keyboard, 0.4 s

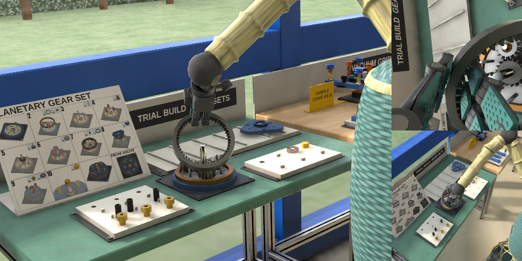R -12 419 1577, -9 70 70, 8 71 -70, 22. Camera 615, -2 28 96, 100 6 0

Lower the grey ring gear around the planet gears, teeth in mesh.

> d1 f25 w2 k1 x22
